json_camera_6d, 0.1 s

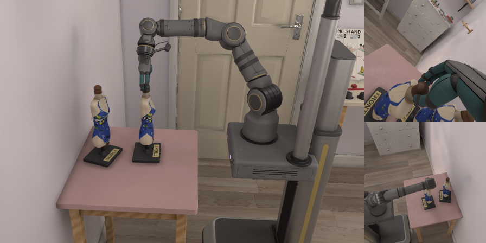R -133 -127 1400, -3 87 50, -14 49 -86, 22, tips 12 20 104, 20 54 105, 6 55 105. Base. Camera 1627, 3 -87 -50
{"arm": {"position": [-0.133, -0.127, 1.400], "rotation": [0.990, 0.097, -0.107, -0.141, 0.490, -0.860], "gripper": 0.022, "thumb": [0.012, 0.020, 0.104], "index": [0.020, 0.054, 0.105], "middle": [0.006, 0.055, 0.105]}, "base": [0.000, 0.000, 0.000]}

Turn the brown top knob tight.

{"arm": {"position": [-0.134, -0.126, 1.401], "rotation": [0.710, 0.369, -0.600, -0.703, 0.333, -0.628], "gripper": 0.007, "thumb": [0.014, 0.029, 0.102], "index": [0.019, 0.049, 0.104], "middle": [0.005, 0.053, 0.104]}, "base": [0.000, 0.000, 0.000]}
